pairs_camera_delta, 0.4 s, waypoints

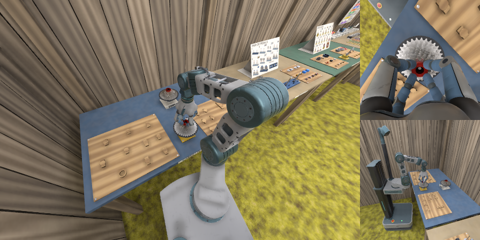R 33 5 711, 0 64 77, -44 -69 58, 29, tips 0 -25 157, 24 0 157, 0 24 156, -24 0 157. Base. Camera 673, 0 -65 -76

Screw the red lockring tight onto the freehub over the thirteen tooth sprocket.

position x=+0 y=+0 z=+0 rotation rx=-0.4 ry=+18.1 rz=+21.5 grip=-24 thumb thumb_x=+0 thumb_y=+14 thumb_z=-7 index index_x=-23 index_y=+0 index_z=-12 middle middle_x=+0 middle_y=-22 middle_z=-11 ring ring_x=+22 ring_y=+0 ring_z=-11 | base forward=+0 left=+0 turn_left=+0.0
